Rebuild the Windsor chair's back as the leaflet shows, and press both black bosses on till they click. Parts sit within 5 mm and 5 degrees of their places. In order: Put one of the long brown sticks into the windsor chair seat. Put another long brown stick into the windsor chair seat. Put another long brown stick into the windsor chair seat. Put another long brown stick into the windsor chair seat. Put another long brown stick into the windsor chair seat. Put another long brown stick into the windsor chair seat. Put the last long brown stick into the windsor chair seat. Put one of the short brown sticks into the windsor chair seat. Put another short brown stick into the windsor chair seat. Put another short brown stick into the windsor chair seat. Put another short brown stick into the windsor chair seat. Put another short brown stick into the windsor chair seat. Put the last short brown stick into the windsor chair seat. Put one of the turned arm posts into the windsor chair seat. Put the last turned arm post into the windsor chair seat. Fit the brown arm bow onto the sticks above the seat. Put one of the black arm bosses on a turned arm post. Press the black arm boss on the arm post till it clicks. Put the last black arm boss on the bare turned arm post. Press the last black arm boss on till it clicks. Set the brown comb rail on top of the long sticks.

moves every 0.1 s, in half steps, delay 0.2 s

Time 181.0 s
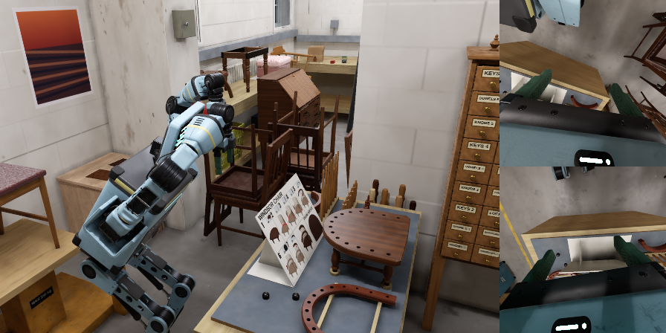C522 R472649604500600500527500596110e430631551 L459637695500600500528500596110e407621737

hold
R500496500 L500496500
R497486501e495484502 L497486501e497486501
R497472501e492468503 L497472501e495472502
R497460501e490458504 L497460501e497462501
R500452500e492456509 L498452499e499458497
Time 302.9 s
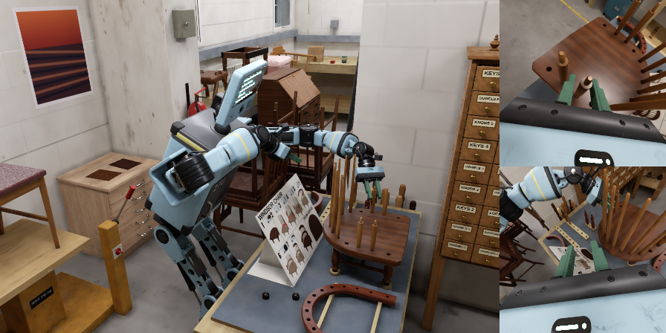C522 R543643606571558541549501413031e457618523 L624689608509565425401498487030e567653706

L496488531
L495488554500498500500
L493494573500494500500e494486582
L492506586500488500500
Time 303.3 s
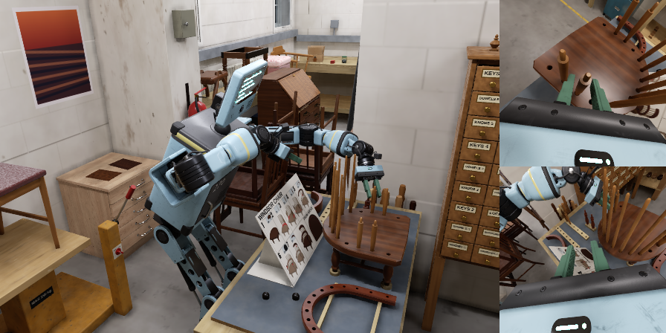C522 R543643606571558541549501413031e457618523 L623688611509565425401498487030e567652710

L490520591500482500500
L488532595500478500500
L490534596500478500500
L490536596500478500500
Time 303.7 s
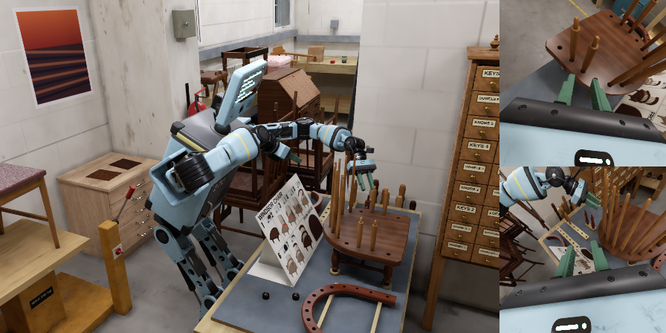C522 R542643606571558541550501413031e457618523 L621689629516565426403498478030e565650730

L491534594500476500500
L490534596500476500500
L488534595499478502500
L489536597501476503500e452502569
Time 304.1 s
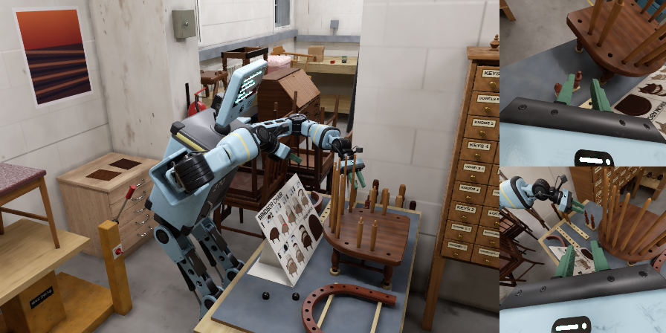C522 R543643606571558541550501413031e457618523 L618697653531565431409499458030e554651754

L490534596502476501500e449504563
L490534596501476498500e446510562
L490536596500476500500e446510555
L494542586500478500500
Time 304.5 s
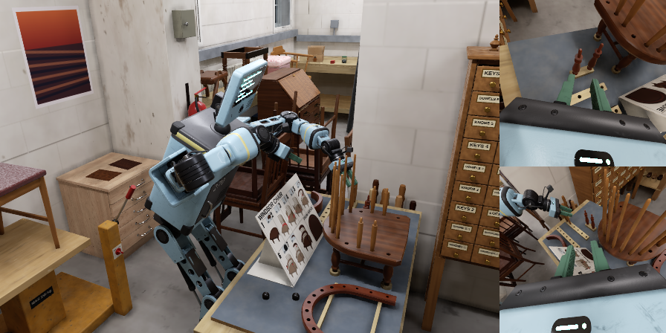C522 R543643606571558541550501413031e457618523 L615705674543565438418499443030e543653768

L501552574500482500500
L509566551500486500500
L517574520
L520570498
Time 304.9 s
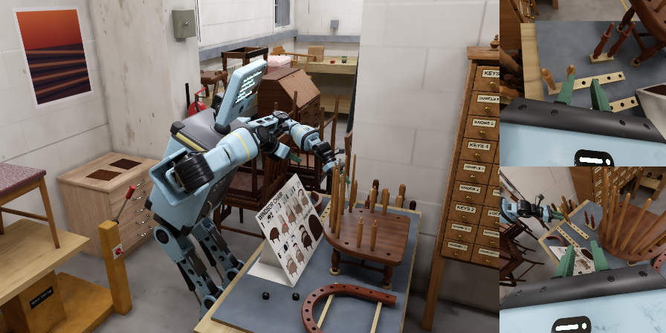C522 R542643606571558541550501413031e457618523 L614715692552565445428499431030e535656775

L518556493
L511536494
L505514498
hold
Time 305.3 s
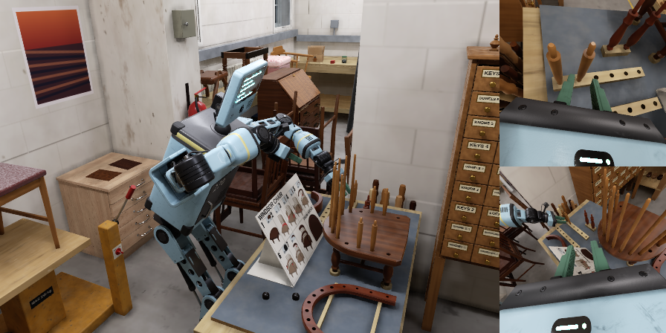C522 R543643606571558541549501413031e457618523 L618729693553565446429500430030e540659770

hold
hold
hold
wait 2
L512510488
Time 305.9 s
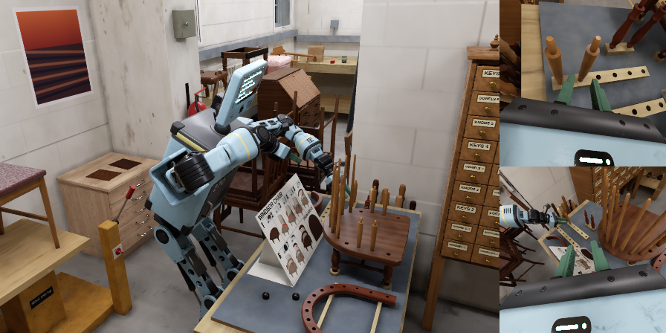C522 R543643606571558541549501413031e457618523 L618730693553565446429500430030e541659770

L524522475
L527526472501498503500
L525522476e529504467
L514512487
